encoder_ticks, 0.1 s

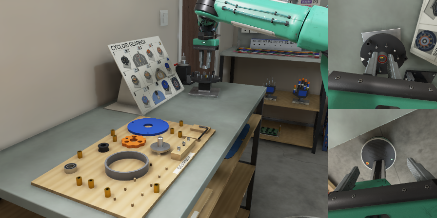R joints 142 42 -100 125 -44 89 -100, 346 -139 377, 0 1 -100, 0 -100 -1, 110. L joints 103 5 -108 68 -71 80 -24, 664 -44 145, -1 0 -100, 99 10 0, 22. Torso joints 619. Base. Camera -23 1126 403, 59 -74 -33, -78 -62 0
3667,2524,912,3475,1549,3064,910,110,3221,2099,822,2823,1236,2959,1772,22,619,0,0,2048

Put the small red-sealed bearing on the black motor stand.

3667,2524,912,3474,1550,3064,910,110,3213,2052,814,2759,1246,2957,1755,0,619,0,0,2048
